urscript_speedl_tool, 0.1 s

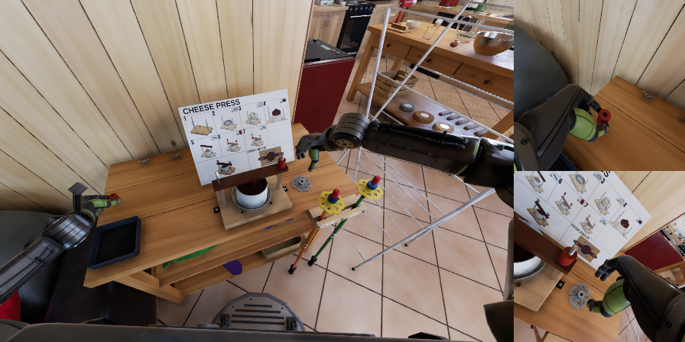R 167 451 436, 2 100 0, -34 1 94, 47, tips 15 16 124, 24 78 125, 7 78 126, -10 40 66, -21 39 60. L -506 552 351, 21 70 68, 96 0 -30, 9, tips 15 -28 124, 16 -60 125, 7 -44 68, -10 -40 60, -21 -40 55. Base. Head 2 49. Camera 603, 0 75 66, 100 0 0

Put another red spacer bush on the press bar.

speedl(in_tool([0.000, 0.000, 0.000, 0.00, 0.00, 0.00]), a=5) # right
rq_move(130) # right
set_thumb([0.000, 0.000, 0.000]) # right
set_index([0.000, 0.000, 0.000]) # right
set_middle([0.000, 0.000, 0.000]) # right
set_ring([0.000, 0.000, 0.000]) # right
set_little([0.000, 0.000, 0.000]) # right
speedl(in_tool([0.122, 0.185, -0.020, -0.48, -0.01, 0.47]), a=5) # left
rq_move(255) # left
set_thumb([0.000, 0.000, 0.000]) # left
set_index([0.000, 0.000, 0.000]) # left
set_middle([0.000, -0.001, -0.014]) # left
set_ring([0.000, -0.005, -0.013]) # left
set_little([-0.001, -0.006, -0.010]) # left
set_base([0.000, 0.000, 0.00])
set_head([0.00, 0.00])
